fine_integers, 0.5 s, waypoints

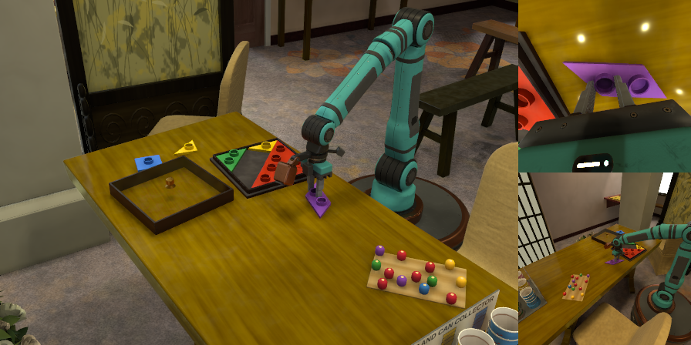R 583 70 26, 0 0 -100, 10 100 0, 34. Base. Camera 1700 1205 1041, -53 -68 -51, -79 61 0
58264,7003,2562,-1527,-31361,-51,3426,0,0,0

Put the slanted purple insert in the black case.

58746,5994,5062,-1668,-31378,117,2639,15,7,0
